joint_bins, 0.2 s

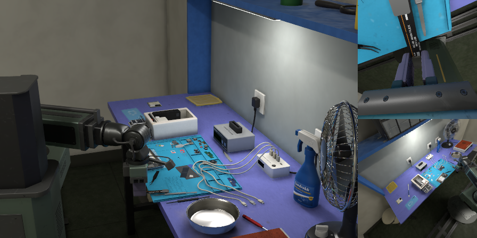R joints 111 7 7 0 -90 -22, -97 -387 17, 0 0 -100, -100 -2 0, 17. Torso joints 490. Camera -1409 -453 762, 93 -4 -36, -5 -100 -1

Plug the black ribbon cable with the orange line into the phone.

128 128 128 128 128 128 41 140
